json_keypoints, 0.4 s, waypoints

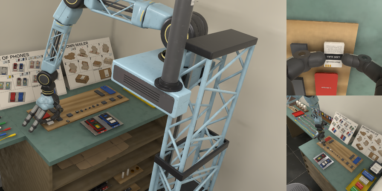R 696 185 23, 0 -1 -100, -1 100 -1, 26, tips 0 -27 158, 30 120 161, 0 22 160, -30 123 158. Camera -554 894 1022, 57 -67 -49, -70 -70 13
{"arm": {"points": [695.9, 185.2, 142.9, 696.5, 161.5, 23.0, 696.2, 207.7, 22.8], "thumb": [0.0, -27.0, 158.1], "index": [30.3, 120.2, 161.0], "middle": [0.0, 22.5, 160.1], "ring": [-30.3, 123.5, 158.0]}}

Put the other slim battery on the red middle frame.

{"arm": {"points": [694.5, 185.3, 143.0, 696.1, 162.7, 23.2, 695.9, 206.1, 22.9], "thumb": [0.0, -26.0, 157.1], "index": [30.3, 121.6, 160.5], "middle": [0.0, 20.5, 159.1], "ring": [-30.3, 121.1, 160.3]}}
